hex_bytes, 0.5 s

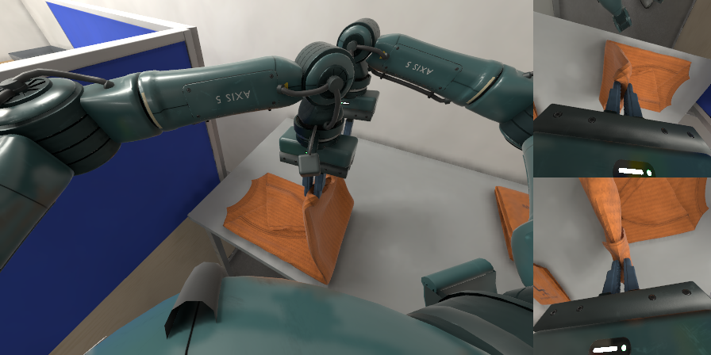R 186 289 406, 11 99 -6, -85 12 51, 8. L 90 291 244, 11 99 -6, -86 12 50, 8. Base. Head -15 46. Camera 564, 0 72 70, 100 0 0

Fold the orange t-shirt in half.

8009DE98A8757F87FFF3B7F29DB98A86E8027FDEE6800800800800800
